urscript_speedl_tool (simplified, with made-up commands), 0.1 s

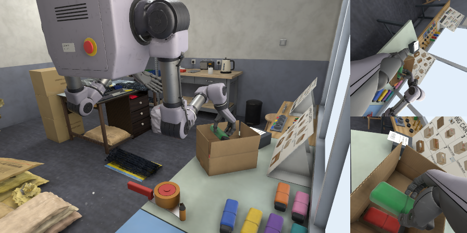R 216 454 984, -32 95 1, 93 31 21, 44, tips 15 19 124, 23 77 126, 5 79 125, -14 79 122, -33 72 109. L -99 177 1150, 83 -26 -49, -43 -87 -26, 29, tips 55 -104 74, 30 -143 97, 5 -153 102, -20 -147 95, -44 -122 85. Base. Camera 646, -1 35 94, 100 3 0

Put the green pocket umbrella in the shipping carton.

right: speedl(in_tool([-0.028, 0.070, 0.223, 0.00, 0.00, 0.00]), a=5)
right: rq_move(178)
right: set_thumb([0.000, 0.000, 0.000])
right: set_index([0.000, 0.000, 0.000])
right: set_middle([0.000, 0.000, 0.000])
right: set_ring([0.000, 0.000, 0.000])
right: set_little([0.000, 0.000, 0.000])
left: speedl(in_tool([0.000, 0.000, 0.000, 0.00, 0.00, 0.00]), a=5)
left: rq_move(179)
left: set_thumb([0.000, 0.000, 0.000])
left: set_index([0.000, 0.000, 0.000])
left: set_middle([0.000, 0.000, 0.000])
left: set_ring([0.000, 0.000, 0.000])
left: set_little([0.000, 0.000, 0.000])
set_base([0.000, 0.000, 0.00])
